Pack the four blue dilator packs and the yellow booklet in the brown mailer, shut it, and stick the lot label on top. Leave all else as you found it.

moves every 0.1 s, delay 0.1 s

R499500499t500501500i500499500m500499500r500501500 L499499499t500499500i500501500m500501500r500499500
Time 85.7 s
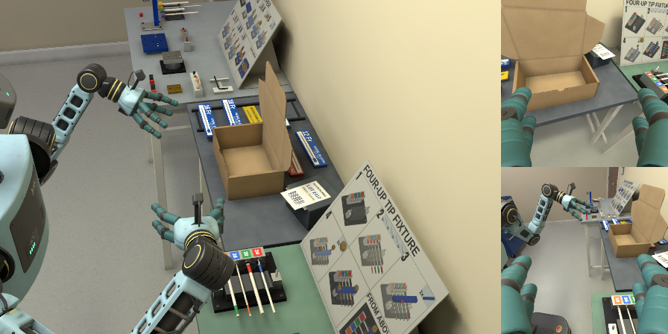C539 R472710476477532592597507522112t519434631i519566631m481566631r481434631e434740395 L447732595587546484488488401112t519566631i519434631m481434631r481566631e355766583

R498501491498501500500t500512500i500488500m500488500r500512500 L501501499501503500500t500488500i500512500m500512500r500488500
R496504477494503499500 L503503498503507501500
R493507460489505499500t500511500i500489500m500489500r500511500 L507506497505513502500t500489500i500511500m500511500r500489500
R491511445485507498500t500510499i500490499m500490499r500510499 L509508495507517502500t500489500i500511500m500511500r500489500
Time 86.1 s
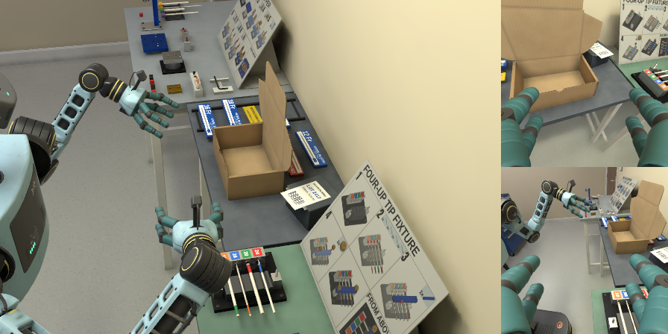C539 R472711471480537591598508518092t519446631i519555632m481555632r481445632e431739391 L448733595585548479482490402093t519554631i519445631m481445631r481555631e356765585

R489512437483508498500t500511500i500490500m500490500r500510500 L511509495508520503500t500489500i500511500m500511500r500489500
R489514433482509498500t500511500i500489500m500489500r500511500 L512510495508522503500t500489500i500511500m500511500r500489500
R488514432482509498500t500512500i500489500m500489500r500511500 L513510495508522503500t500489500i500511500m500511500r500489500
R488515432482509498500t500511500i500489500m500489500r500511500 L513511494508522503500t500489500i500511500m500511500r500489500
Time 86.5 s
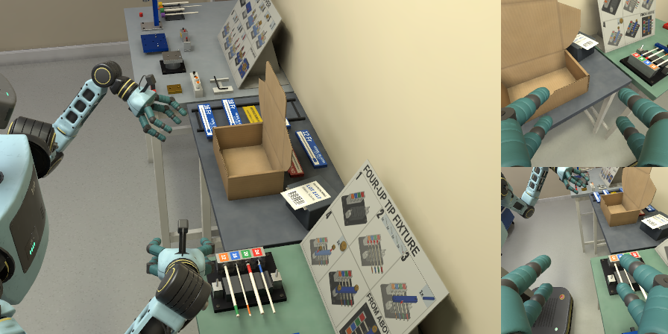C539 R469716449490554584599508506068t519459631i519543631m481543631r481457631e422736378 L452737593577553464459498409069t519541631i519457631m481457631r481543631e359760591

R488515432482509498500t500505500i500490500m500490500r500510500 L513510489509522503500t500496500i500510500m500510500r500490500
R487515432482510498500t500504500i500496500m500496500r500504500 L512510480510522504500t500496500i500504500m500504500r500496500
R487515432483510498500 L511510469511522504500t500499500
R487514432483509499500t500507499i500492499m500492499r500508499e454475471 L511510458511521504500t500493499i500508499m500508499r500492499
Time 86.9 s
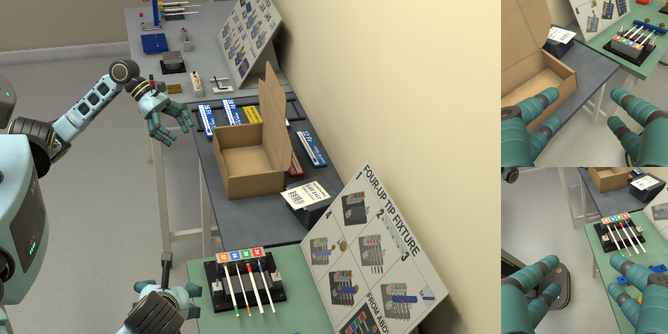C539 R465721427501569572600505493054t519466631i519536631m481536631r481464631e408731366 L456741587563561452437505423055t519535631i519464631m481464631r481536631e364755597

R488514432482508499500t500501500i500498500m500498500r500502500e452462473 L510509448511521503500t500499499i500502499m500502499r500498499
R489513432481508500500t500499500e451454477 L509509441512521503500t500494499i500510498m500510498r500490498
R490513433481508501500e449439483 L507508437512521503500t500502500i500498500m500498500r500502500
R490511435482507501500i500501500m500501500r500499500e452428492 L506506435512521503500
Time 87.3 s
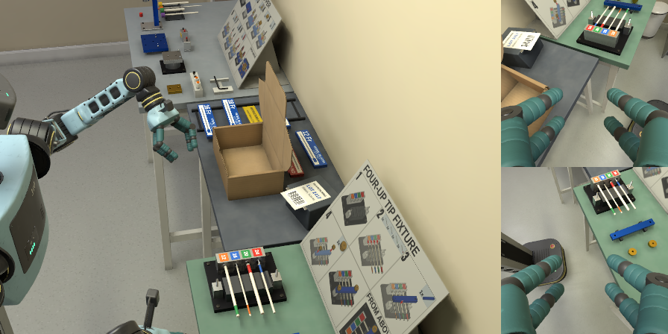C539 R462726404508582557598503483050t519467631i519533631m481533631r481467631e392717358 L460744569548570447420511442044t519530631i519471630m481471630r481529630e369748603

R491509443484506501500 L501503438512521503500
R492507455486504500500 L496500442512521503500
R494504470491503500500 L488494452512520503500
L480488462512519503500e519443511
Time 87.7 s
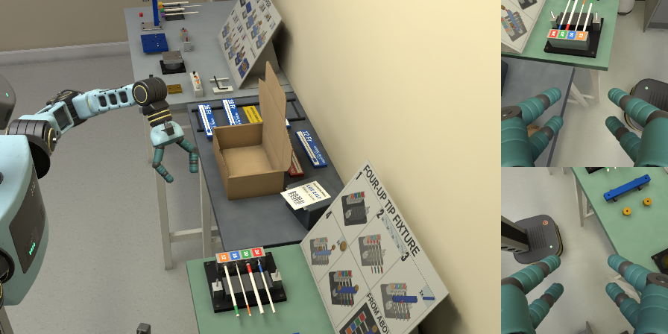C539 R460729387510590543597500477051t519466631i519533631m481533631r481467631e381700358 L459745549532580449407515465051t519533631i519467631m481467631r481533631e378729610

L473483470512518503500
L471481473511518503500
R498499500499500500500 L473482476510517502500
L478485480509514502500
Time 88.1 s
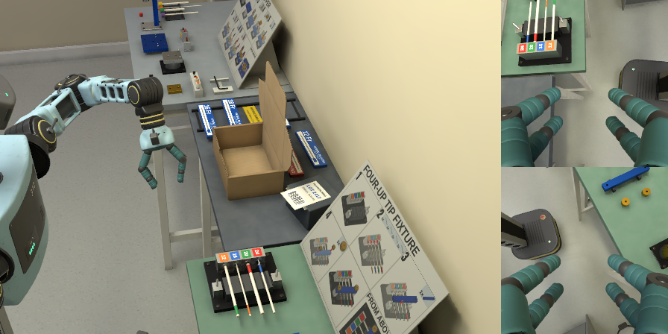C539 R460730385510590541597500476051t519466631i519533631m481533631r481467631e380699358 L450740540519587455402515486051t519533631i519466631m481466631r481534631e387725609

R499500500 L485490486506510501500
L491494492
L495497497501503501500
hold
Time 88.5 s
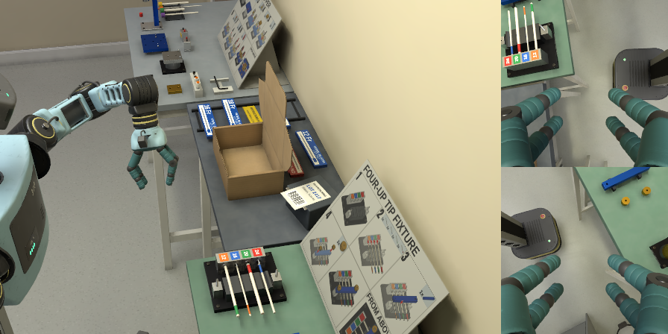C539 R460730385510591541597500476051t519466631i519533631m481533631r481467631e380699358 L446737536515590459401514496051t519533631i519466631m481466631r481534631e394727607

hold
hold
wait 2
R498499501
hold
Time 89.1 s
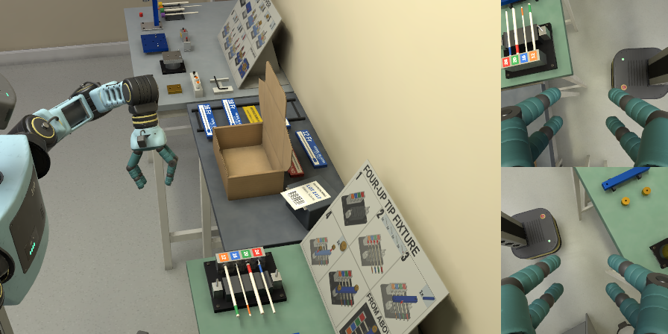C539 R460730385510591541597500476051t519466631i519533631m481533631r481467631e380699358 L446737536514590458401514496051t519533631i519466631m481466631r481534631e394727607

hold
R498499501
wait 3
B503505503
B509515507
B515526513
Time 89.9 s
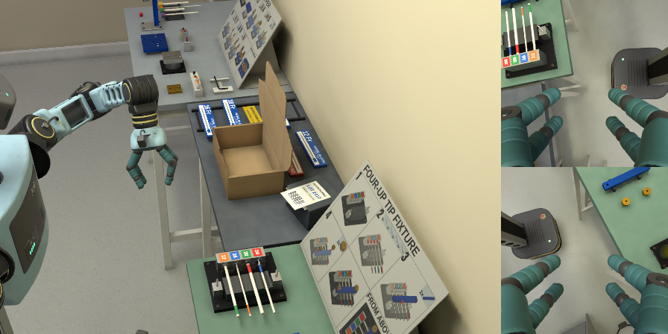C539 R460730386510590542597500477051t519466631i519533631m481533631r481467631e382699361 L446737537514590459401514496051t519533631i519466631m481466631r481534631e395727610

B521535518
B526544522
B529551525
B531555528
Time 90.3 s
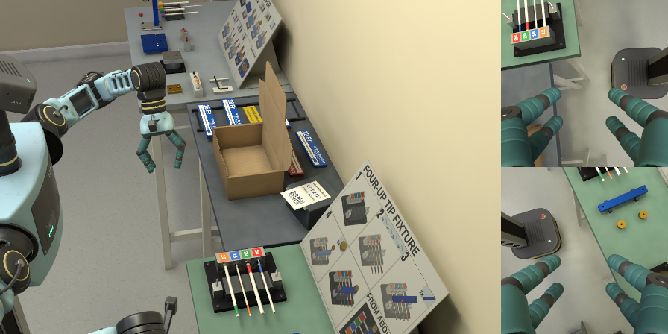C539 R474730409508591542598500482051t519466631i519533631m481533631r481467631e399699380 L452737559516590459401514490051t519533631i519466631m481466631r481534631e396727630

B533557529
L497499500 B533558529
B532556528
B530551526
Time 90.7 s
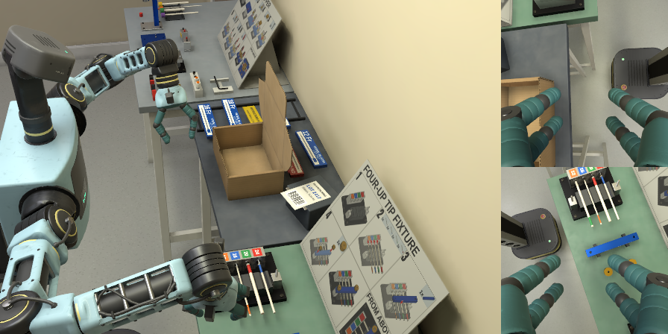C539 R493730444504591542600500491051t519466631i519533631m481533631r481467631e420699409 L458737591520590461403514482051t519533631i519466631m481466631r481534631e396727657

B526545523
B522537519
B516528514
B510517509
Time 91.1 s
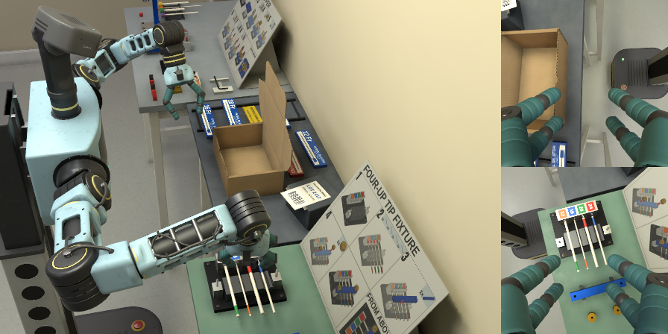C539 R504729472501591542600500497051t519466631i519533631m481533631r481467631e433698429 L460737616522590462404514476051t519533631i519466631m481466631r481534631e394727676

B505508505
B507506505
B515512511
B526520519
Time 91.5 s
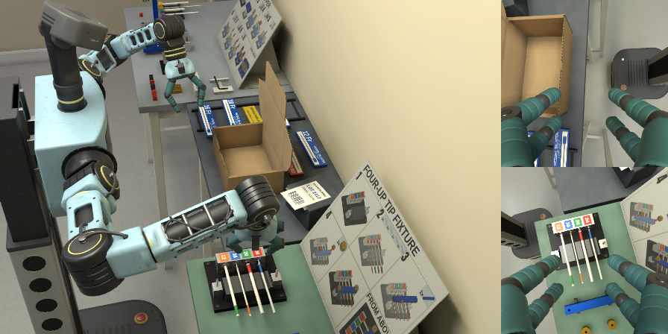C539 R507729478501590543600499499051t519466631i519533631m481533631r481467631e438699435 L460736621523590463404514474051t519533631i519466631m481466631r481534631e394727681

B536528526
B543535530
B548539534
B550540536
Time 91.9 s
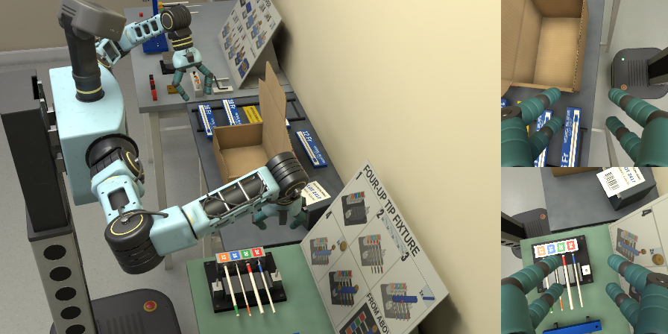C539 R525730505497591542600500507051t519466631i519533631m481533631r481467631e460699458 L467737644526590465407514467051t519533631i519466631m481466631r481534631e396727699

B549540536
B546538534
B541534530
B534527525
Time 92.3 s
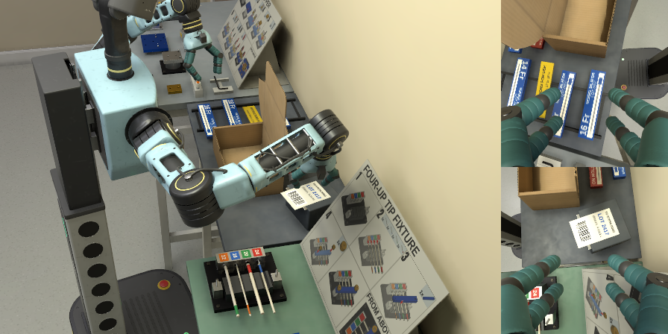C539 R544730541493591542599500517051t519466631i519533631m481533631r481467631e483699486 L472737673529590467411514457051t519533631i519466631m481466631r481534631e395727720

B525520518
B514511510
hold
hold
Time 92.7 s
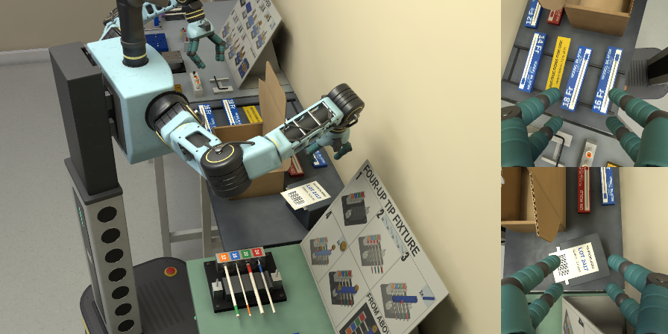C539 R551729558491591541598500521051t519466631i519533631m481533631r481467631e490698497 L473737687531590468413513453051t519533631i519466631m481466631r481534631e394727727

hold
hold
hold
hold
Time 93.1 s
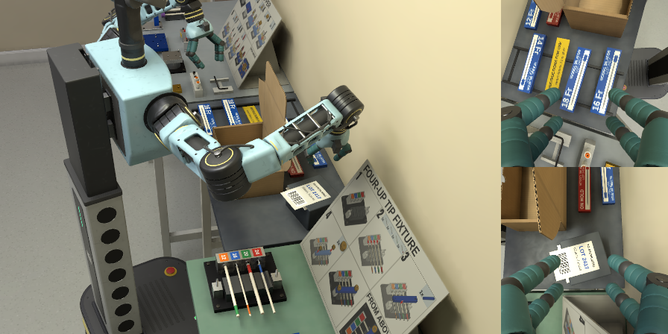C539 R550730556491591541598500521051t519466631i519533631m481533631r481467631e491699497 L472737685531590469413514453051t519533631i519466631m481466631r481534631e395727727

hold
hold
hold
hold
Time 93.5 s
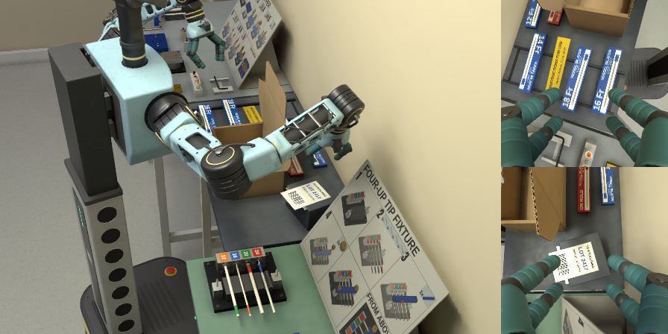C539 R550730556491591541598500521051t519466631i519533631m481533631r481467631e491699497 L472737686531590469413514453051t519533631i519466631m481466631r481534631e395727727

hold
L499510491499503502500
L499522481499507503500
L499535470498511506500
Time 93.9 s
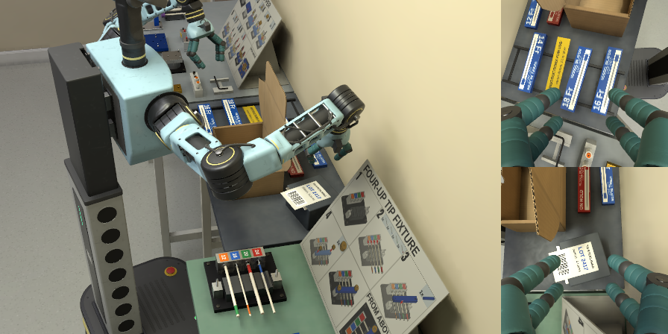C539 R550730557491591541598500521051t519466631i519533631m481533631r481467631e491699497 L472739684529590468412512455051t519533631i519466631m481466631r481534631e396729727

L499543465497514507500
L499546461497515507500
L498546462497514506500
L497539467498510505500
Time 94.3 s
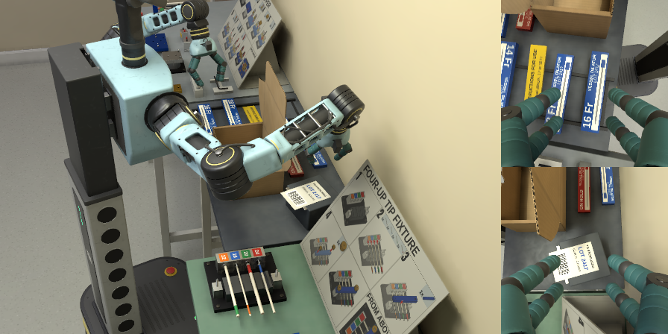C539 R550730556491591541598500521051t519466631i519533631m481533631r481467631e491699497 L472753673517591462405504469051t519533631i519466631m481466631r481534631e403737725

L497530474498507503500
L498518484
hold
hold
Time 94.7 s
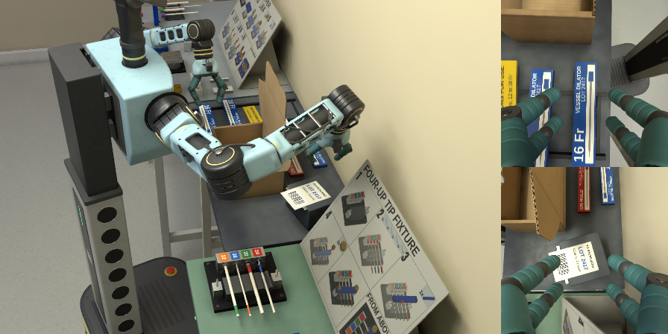C539 R550730556491591541598500521051t519466631i519533631m481533631r481467631e491699497 L472762664510591459403500476051t519533631i519466631m481466631r481534631e405742723

L499500500500500500500
hold
hold
L499512502
L499525503500501500500
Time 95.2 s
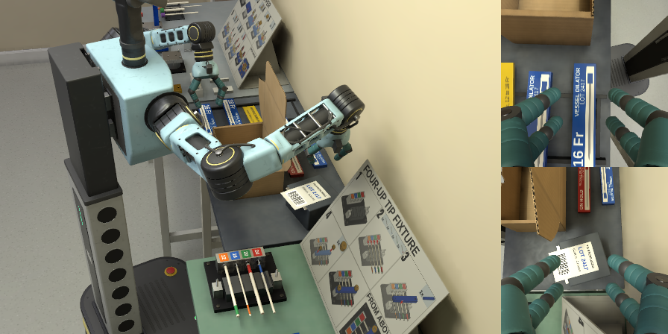C539 R550730556491591541598500521051t519466631i519533631m481533631r481467631e491699497 L472763664510591459403500476051t519533631i519466631m481466631r481534631e405742723

L498535503
L498538503
L498534502
L499527501
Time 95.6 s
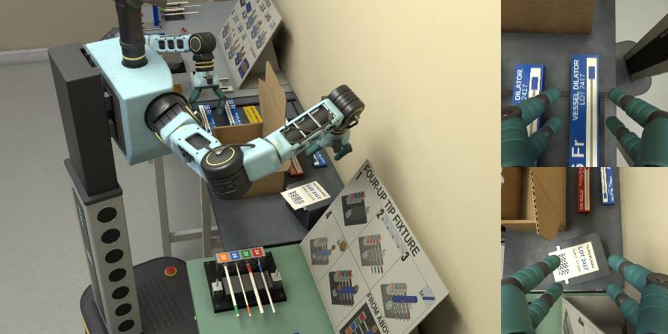C539 R550730556491591541598500521051t519466631i519533631m481533631r481467631e491699497 L472775665509591458403499477051t519533631i519466631m481466631r481534631e401744722

L499517500
hold
hold
Lt500495500i500505500m500505500r500495500
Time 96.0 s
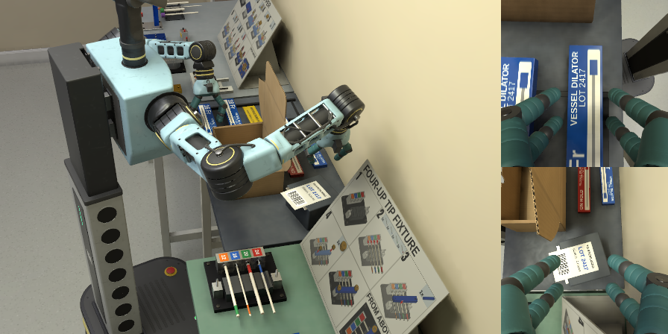C539 R550730556491591541598500521051t519466631i519533631m481533631r481467631e491699497 L472780665509591459403500477051t519533631i519466631m481466631r481534631e399745721

hold
Li500505500m500505500r500495500
Lt500495500i500505500m500505500r500495500
Li500506499m500506499r500494499
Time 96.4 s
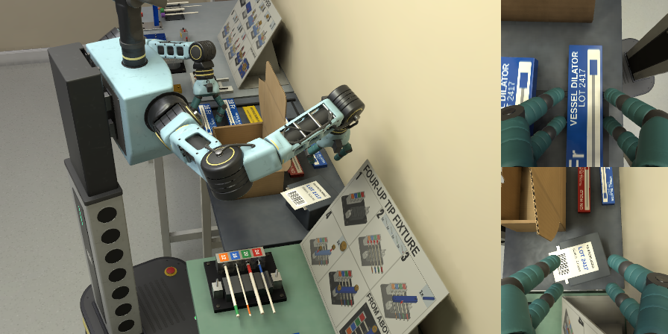C539 R550730556491591541598500521051t519466631i519533631m481533631r481467631e491699497 L472780665509591459403500477041t519528631i519471631m481471631r481529631e399745721

Lt500488497i500519495m500519495r500481495
Lt500481494i500529489m500530489r500470489
Lt500485495i500523491m500527490r500473490
L499498500t500508503i500488504m500501501r500499501
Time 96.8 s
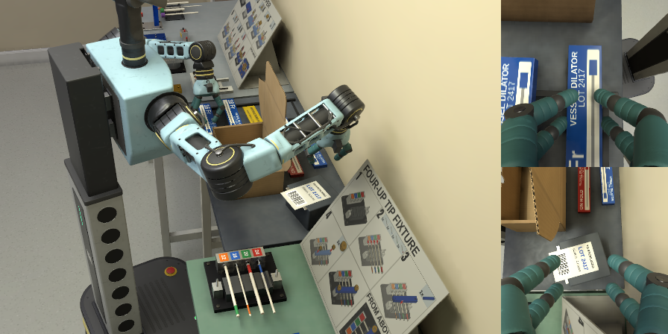C539 R550730556491591541598500521051t519466631i519533631m481533631r481467631e491699497 L472780665509591459403500477000t519511626i519495624m481474631r481526631e399745721

L499489500
L499479500i500480507
L499468500t500505501
L498463500m500503499r500497499
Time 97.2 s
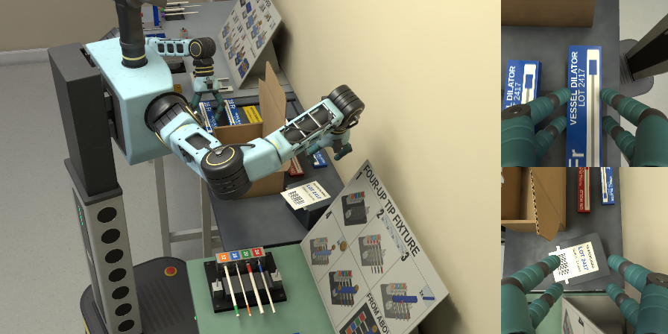C539 R550730556491591541598500521051t519466631i519533631m481533631r481467631e491699497 L472776665510591459403500477032t519525631i519477631m481472632r481528632e400744722

L499465500r500496499
L499472500m500504499
L499483500r500496499
Lm500505499
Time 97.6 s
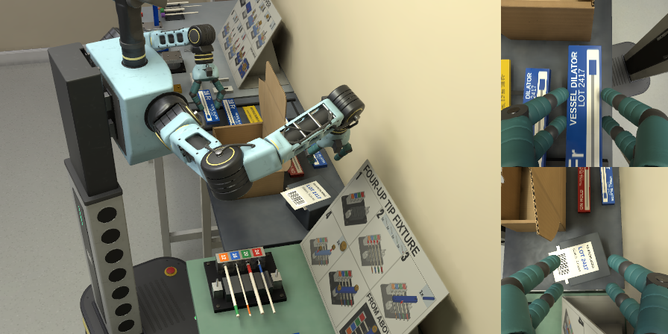C539 R550730556491591541598500521051t519466631i519533631m481533631r481467631e491699497 L472764665510591459403500477034t519525631i519475631m481472632r481527632e404742723

L498497500r500495499
hold
Lm500506499
Lm500506498r500494498
L504495497
L512486491m500507498
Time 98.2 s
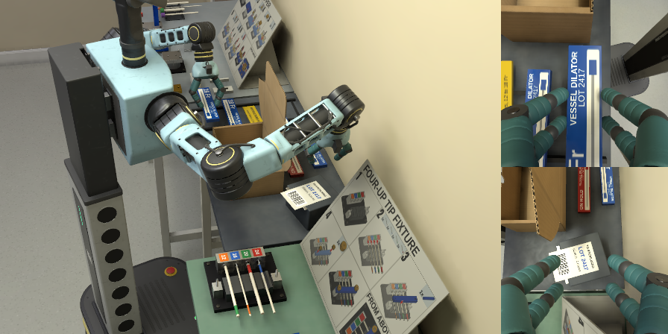C539 R550730556491591541598500521051t519466631i519533631m481533631r481467631e491699497 L472764665509591459403500477034t519525631i519475631m481473631r481527631e405742723

L522477482500501500500r500494499
L530472472r500493499
L532474460m500507499
L530481450
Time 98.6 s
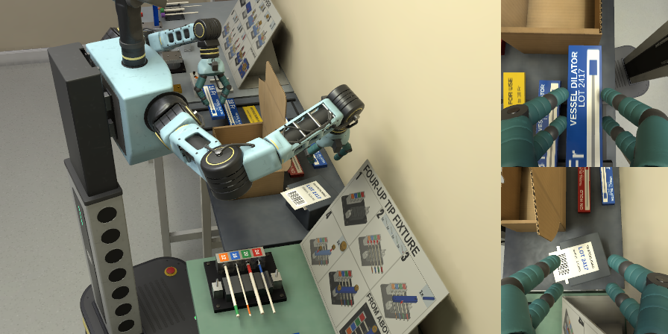C539 R550730557491591541598500521051t519466631i519533631m481533631r481467631e491699497 L479757659509591459402499478034t519525631i519475631m481473631r481527631e423743719

L526489443m500508499r500492499
L524494439
L522497438r500492498
L522499437
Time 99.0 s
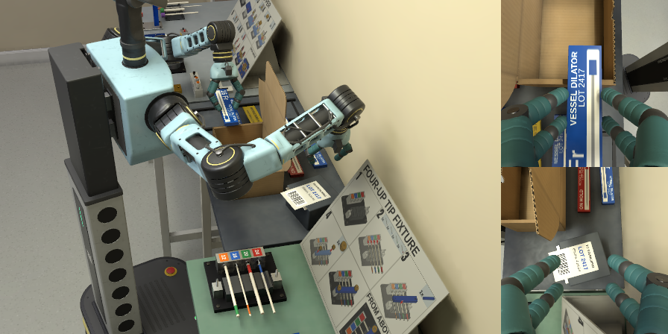C539 R550730556491591541598500521051t519466631i519533631m481533631r481467631e491699497 L489753640508591459402499478034t519525631i519475631m481473631r481527631e443743709

L521501437m500509498r500491498
L522502438
L521507440
L520516445r500491498
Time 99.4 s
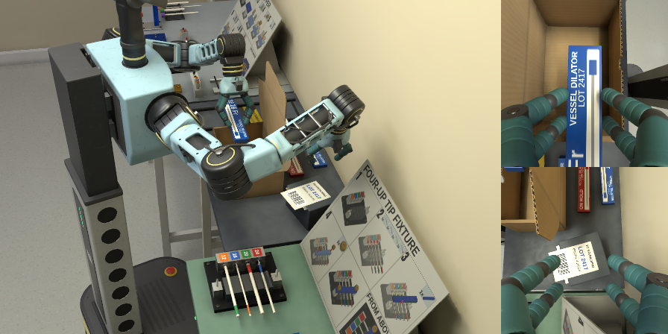C539 R551730556491591541598500521051t519466631i519533631m481533631r481467631e491699497 L497753619508591460402499478034t519525631i519475631m481473631r481527631e456741695

L516530457m500510498
L510545474499499498500r500490498
L505553489
L501552498
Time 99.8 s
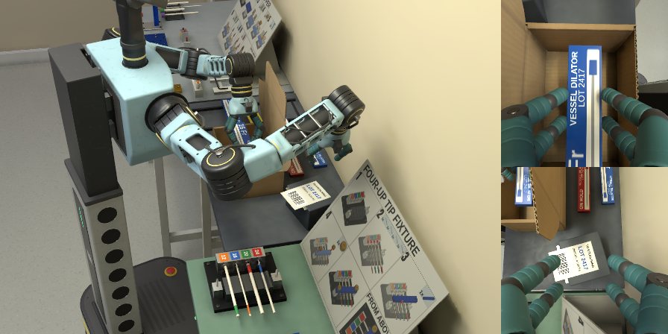C539 R551730556491591541598500521051t519466631i519533631m481533631r481467631e491699497 L502764605508591460402499478034t519525631i519475631m481473631r481527631e459745687

L499544501m500511498
L499534501
L499523501r500489498
L499513500m500511497
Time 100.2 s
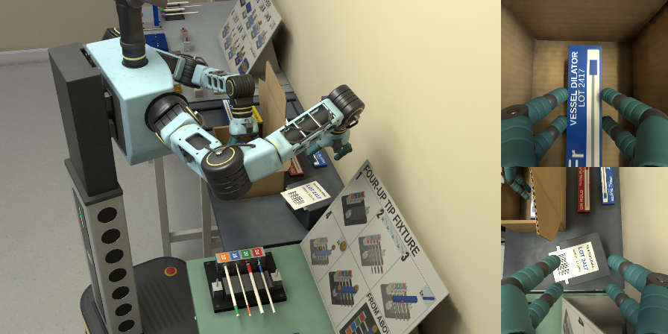C539 R550730556491591541598500521051t519466631i519533631m481533631r481467631e491699497 L502778605509591459403500478034t519525631i519475631m481473631r481527631e455750688

Lt500510500i500490500m500501498r500499499
Lm500499498r500501499
Lm500498499r500502499
Lm500497499r500503499
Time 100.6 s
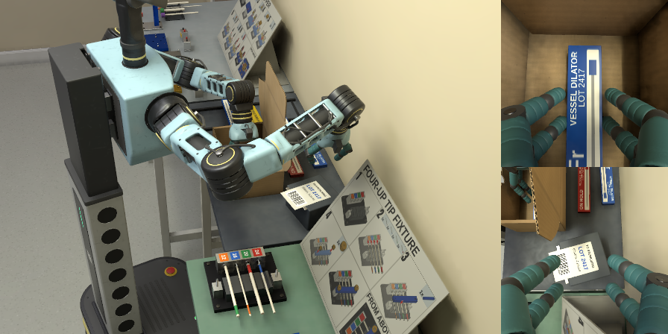C539 R550730556491591541598500521051t519466631i519533631m481533631r481467631e491699497 L502780605509591459403500478050t519534631i519468631m481472630r481528631e454751688

Lm500496500r500504499
Lm500495501r500505500
Lm500495501r500505501
hold
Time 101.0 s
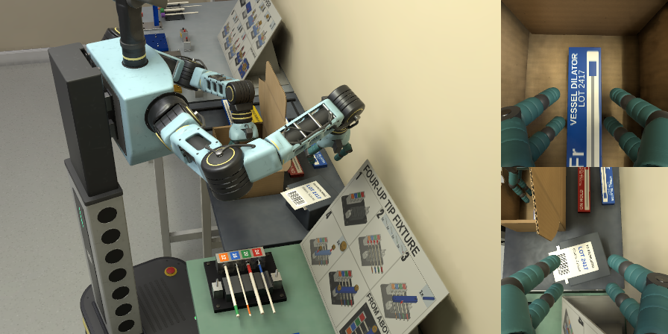C539 R550730556491591541598500521051t519466631i519533631m481533631r481467631e491699497 L502780605510591459403500478054t519535631i519465631m481468630r481532630e454751688

hold
hold
L498487501t500497500i500504500m500504500r500496500
L498473503t500494499i500509499m500510499r500490499
L496458509t500498500i500503500m500503500r500497500
